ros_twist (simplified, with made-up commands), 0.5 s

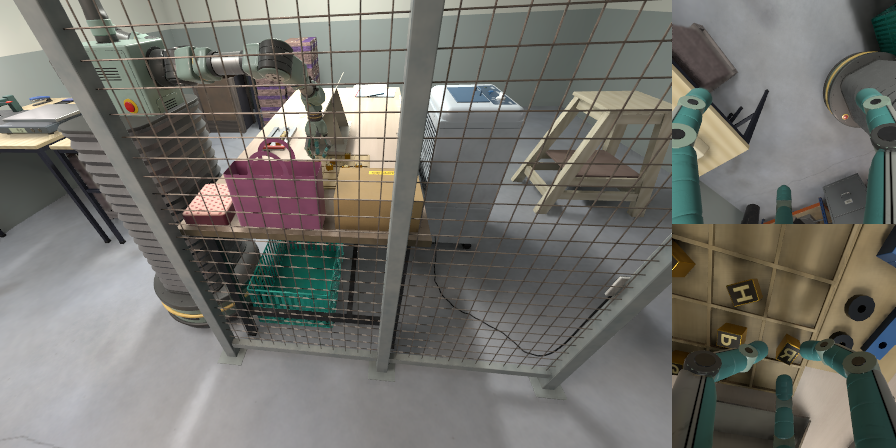R 199 -616 55, 0 0 -100, 20 98 0, 36, tips 0 -26 146, 23 13 147, -22 13 147. L 467 414 270, 0 0 -100, 0 -100 0, 142, tips 0 82 147, 71 -41 147, -71 -41 147. Base. Camera -905 -906 579, 76 16 -63, 17 -98 -5

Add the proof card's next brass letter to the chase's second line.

right_twist: {linear: {x: 0.001, y: -0.001, z: -0.037}, angular: {x: 0.00, y: 0.00, z: 0.00}}
right_gripper: {position: 0.037}
right_thumb: {thumb_x: 0.000, thumb_y: 0.000, thumb_z: 0.000}
right_index: {index_x: 0.000, index_y: 0.000, index_z: 0.000}
right_middle: {middle_x: 0.000, middle_y: 0.000, middle_z: 0.000}
left_twist: {linear: {x: 0.000, y: 0.000, z: 0.000}, angular: {x: 0.00, y: 0.00, z: 0.00}}
left_gripper: {position: 0.142}
left_thumb: {thumb_x: 0.000, thumb_y: 0.000, thumb_z: 0.000}
left_index: {index_x: 0.000, index_y: 0.000, index_z: 0.000}
left_middle: {middle_x: 0.000, middle_y: 0.000, middle_z: 0.000}
cmd_vel: {linear: {x: 0.000, y: 0.000}, angular: {z: 0.000}}
